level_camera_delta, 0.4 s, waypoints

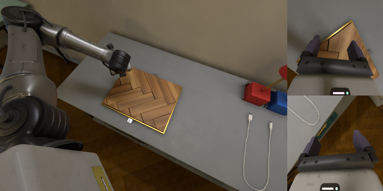R 427 485 -238, 44 88 21, 42 1 -91, 94. L -125 554 433, -16 88 45, 94 1 33, 80. Base. Head 56 63. Camera 651, 0 89 45, 100 0 0

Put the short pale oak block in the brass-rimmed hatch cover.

R500500500 L452436542500500500500 B500500500
